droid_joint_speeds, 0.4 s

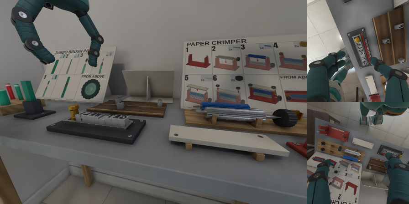R joints 7 138 68 108 -36 102 154, 321 -187 1123, 0 0 -100, 0 100 0, 126, tips 0 -75 146, 12 74 147, -12 74 147. L joints 129 67 -73 117 112 -95 -142, 426 122 959, 0 1 -100, 75 -66 -1, 59, tips 0 39 146, 12 -38 147, -12 -38 146. Torso joints 354. Base. Camera 184 -12 924, 96 -12 -26, -13 -99 0

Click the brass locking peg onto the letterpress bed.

done
